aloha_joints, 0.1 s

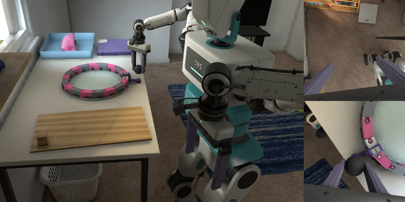R joints 69 126 -88 107 -82 72 -56, 157 -622 86, 0 0 -100, 57 -82 0, 54. L joints 2 119 16 122 124 -89 35, 319 353 276, 0 0 -100, 0 -100 0, 128. Torso joints 370. Base. Camera 663 816 821, -33 -78 -53, -93 36 3
[0.040, 2.074, 0.272, 2.123, 2.158, -1.551, 0.607, 1.00, 1.213, 2.200, -1.542, 1.860, -1.438, 1.257, -0.970, 0.42, 0.370, 0.000, 0.000, 0.000]

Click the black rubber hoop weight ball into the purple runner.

[0.042, 2.071, 0.270, 2.123, 2.156, -1.552, 0.606, 1.00, 1.207, 2.172, -1.617, 1.851, -1.462, 1.176, -0.959, 0.35, 0.370, 0.000, 0.000, 0.000]
